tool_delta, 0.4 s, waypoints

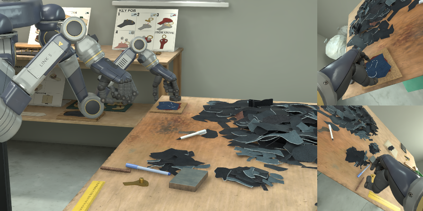R -111 359 1360, 0 100 0, 99 0 -12, 10, tips 18 29 106, 18 65 108, 6 43 74, -10 40 66, -22 39 59. L 31 489 1979, 0 100 0, -99 0 11, 40, tips 15 -9 124, 15 -84 126, 6 -43 74, -10 -41 66, -22 -39 59. Base. Camera 532, 0 25 97, 100 0 0

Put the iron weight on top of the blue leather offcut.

R500500500500500500501t500500500i500500500m500500500r500500500l500500500 L488499461500500498492t500495500i500504500m500500500r500500499l500500500 B500500500
